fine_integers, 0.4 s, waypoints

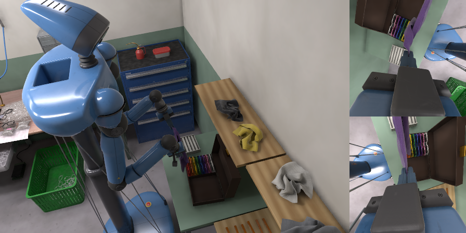R 355 -98 328, 26 36 -90, 97 -10 24, 5. L 360 104 358, 27 -28 -92, -96 -14 -24, 2. Base. Camera 201 -1064 1463, 12 75 -66, 97 -24 -9
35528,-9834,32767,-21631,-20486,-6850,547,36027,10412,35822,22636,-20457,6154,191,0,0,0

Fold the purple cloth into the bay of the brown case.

35045,-10467,33243,-21642,-21846,-5632,31,35052,10173,33887,21885,-22057,5188,28,-3,15,4
